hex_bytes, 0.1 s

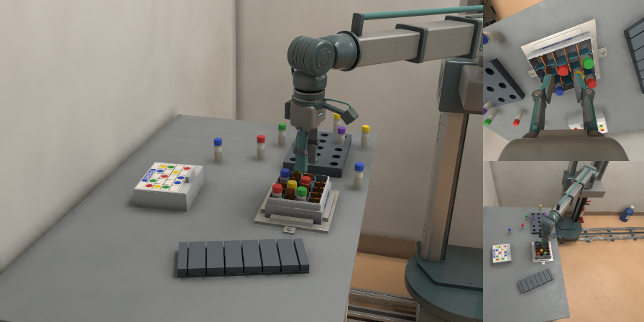R 136 518 1138, 0 100 0, -52 0 -85, 36. Base. Camera 635, 0 41 91, 100 0 0

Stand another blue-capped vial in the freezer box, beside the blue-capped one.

82773A7F57FD80098B9F8800800800
